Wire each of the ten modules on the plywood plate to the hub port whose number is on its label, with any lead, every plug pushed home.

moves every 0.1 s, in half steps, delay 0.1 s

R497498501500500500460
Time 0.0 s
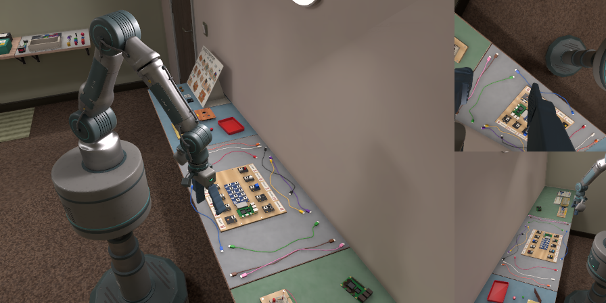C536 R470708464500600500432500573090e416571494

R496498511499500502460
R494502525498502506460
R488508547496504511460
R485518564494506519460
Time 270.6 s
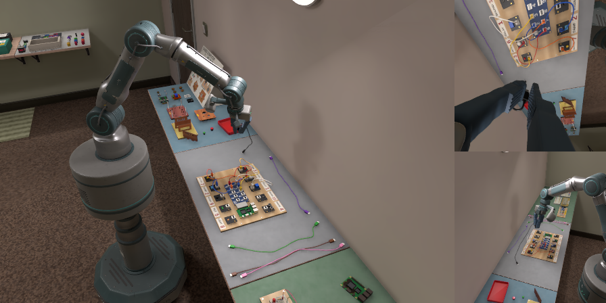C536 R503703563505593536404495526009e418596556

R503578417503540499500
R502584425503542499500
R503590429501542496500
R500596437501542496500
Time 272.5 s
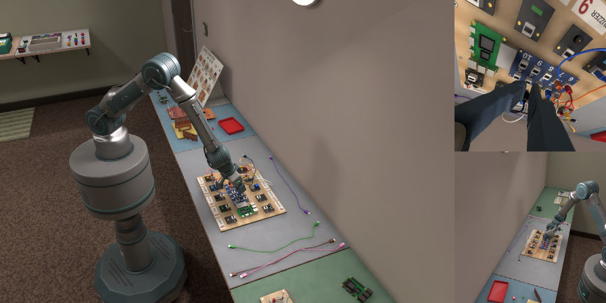C536 R506754530533590527446495584009e435617534

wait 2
R496506501498502499500
R494516500496504499500
R493520502
R496516501
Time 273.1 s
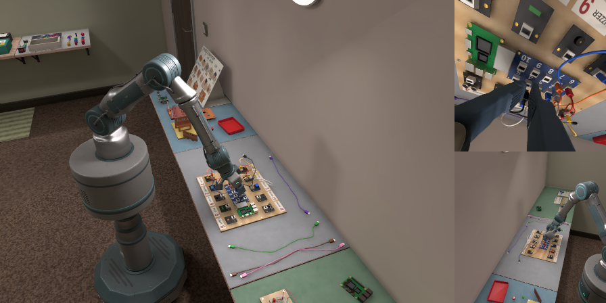C536 R505756530534591525447496585009e436617534

R498510499
R498508499
R496506499
R496504499
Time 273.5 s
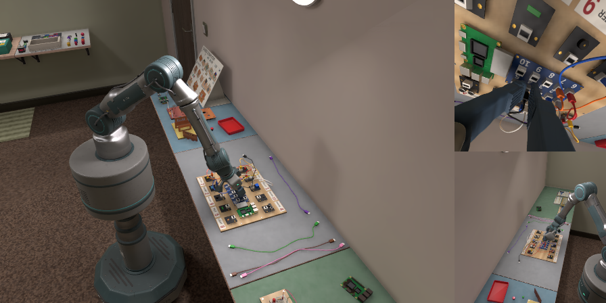C536 R505759530534591525447496585009e437619533

R497502501
R498504506500500500495
R498508506
R499512504
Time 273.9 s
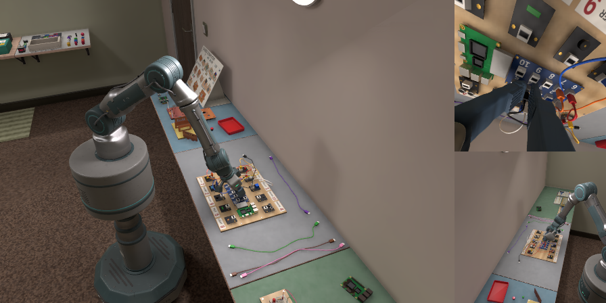C536 R505759530535590525448497585009e437619533

R499516502503500503500
R502518501507500504500
R502520501507500504500
R500520500
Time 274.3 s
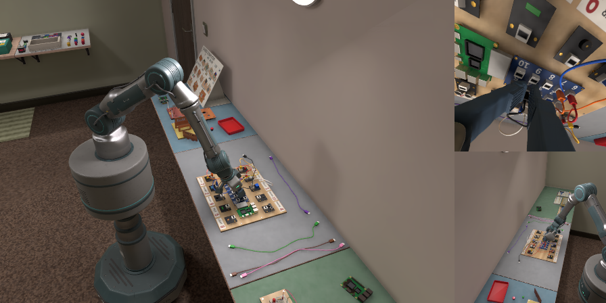C536 R505760530534590528447493585008e438621532

hold
hold
R499510502
R497502503499500502510
R497500503499500502508
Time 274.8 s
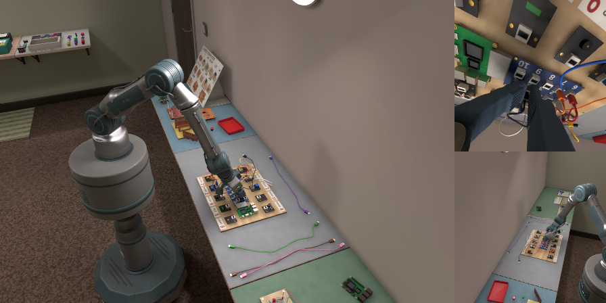C536 R505760530533590529447492585008e438622532

R497498503
hold
R497498503
R493490502
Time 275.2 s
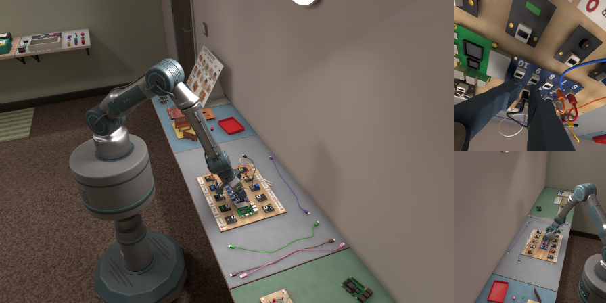C536 R505760530533590529447492585016e438621532

R489480501
R484464497
R481448494498500499508
R482430496494494500500
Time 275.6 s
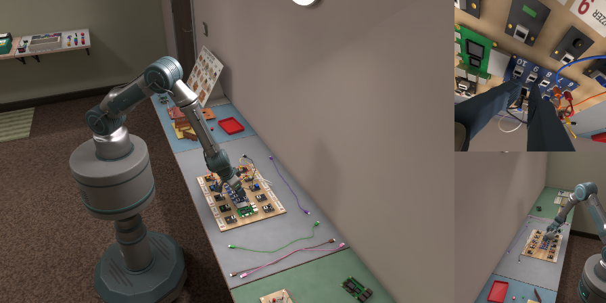C536 R504757530533590529447492585016e436619532

R491418503487486502500
R501412517479476506500
R509414528473472506500
R519424538471470505500
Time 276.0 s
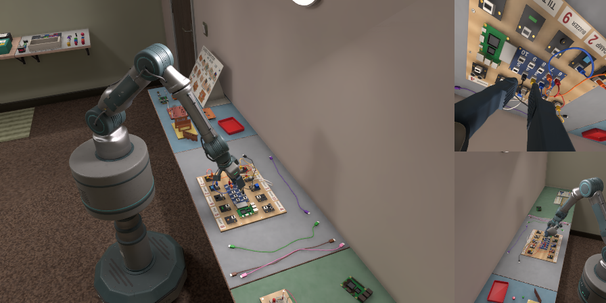C536 R502742531529593524440498580024e429608538

R523436544471470505500
R528450549473470506500
R529458552473470506500
R530466554471470505500
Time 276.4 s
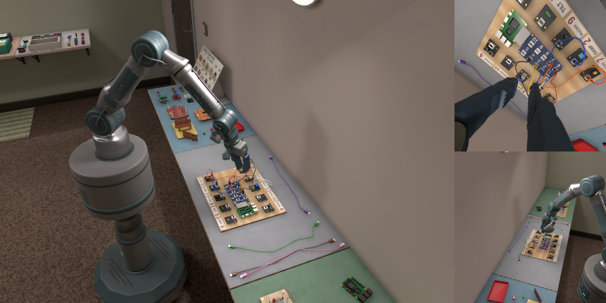C536 R507729540523597510425510565024e425601550

R530470554471470505500
R530476556471470505500
R528480556473470506500
R525484557473468506500
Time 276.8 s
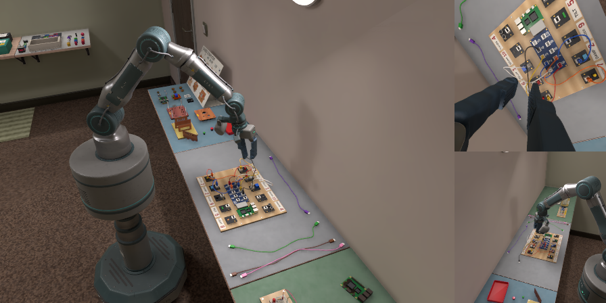C536 R513724551518598495413519546024e427601560

R523488556473470506500
R521492558472470503500
R519496557472470503500
R515498556471470505500
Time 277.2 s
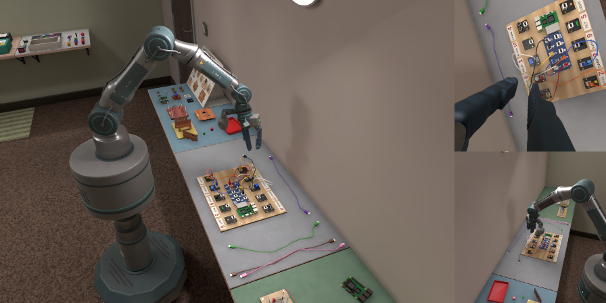C536 R519722562517596480405522522024e430604570

R512500553473470506500
R508504551473470506500
R506506551472470503500
R502510549471470505500
